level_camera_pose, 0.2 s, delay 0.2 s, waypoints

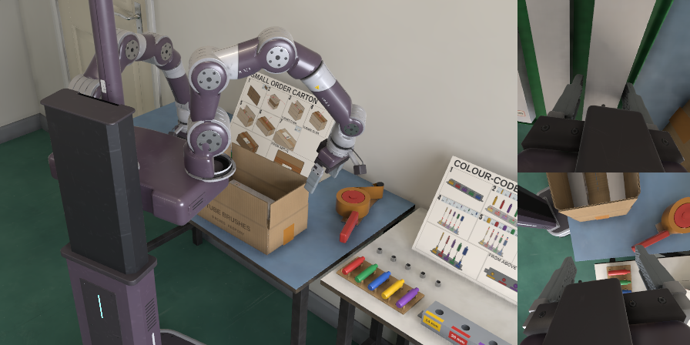R 175 982 1499, -27 93 23, 66 1 75, 94. L -234 1204 1964, -1 100 0, 73 0 -68, 62. Base. Camera 2014, 0 54 84, 100 0 0
R544746625473593523566501575094 L441801741499600500573500432062 B500500500

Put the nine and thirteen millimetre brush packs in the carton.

R544746625473594522566501575094 L441801741500600499572500431053
